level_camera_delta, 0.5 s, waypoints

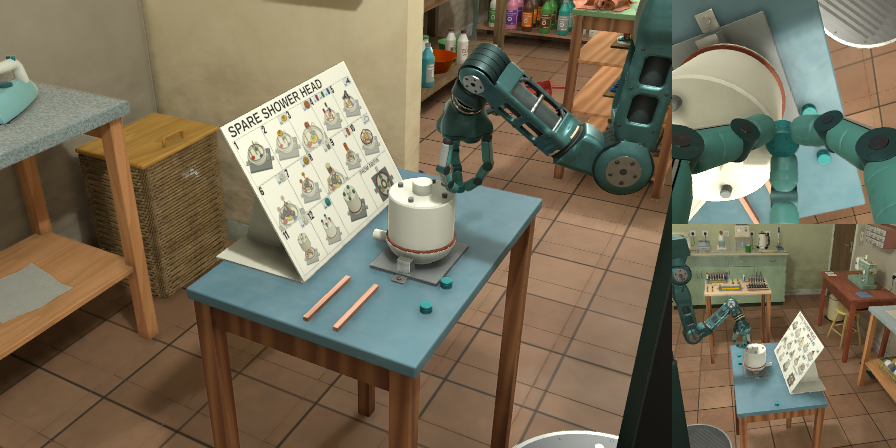R 212 587 1216, 0 100 1, 18 1 -98, 15, tips 0 -15 152, 12 7 152, -16 9 152. Base. Camera 766, -1 48 88, 100 2 0

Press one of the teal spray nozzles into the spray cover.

R475499506500500500485t500517491i479489486m524487485 B501500501
